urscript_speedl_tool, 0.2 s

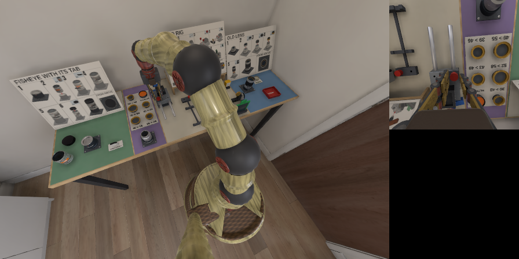R -229 607 574, 0 100 0, -94 0 -34, 29. Base. Camera 713, 0 87 49, 100 0 0

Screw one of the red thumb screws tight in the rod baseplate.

speedl(in_tool([0.003, -0.002, 0.012, 0.01, 0.01, -0.21]), a=5)
rq_move(199)
set_base([0.000, 0.000, 0.00])
